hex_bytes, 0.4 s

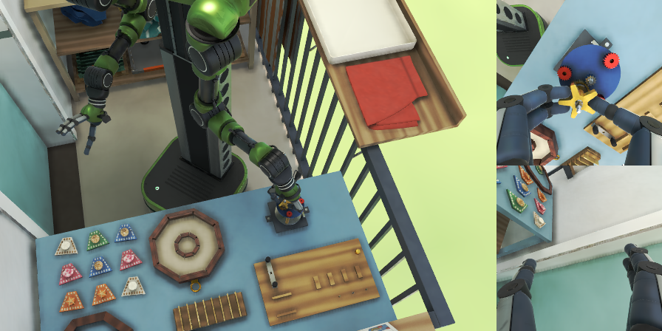R -558 1448 814, -44 15 -89, -30 -95 -1, 126, tips 0 -75 146, 12 74 147, -12 74 147. L 176 1548 631, 0 100 0, 78 0 -63, 24, tips 0 22 128, 12 -19 130, -12 -19 130. Base. Camera 1674, 3 89 45, 100 -3 0

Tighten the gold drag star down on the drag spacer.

8008008008008008000008008008008008008008008008007FC80569B802802818D248007E97FC800800800800800800800800800
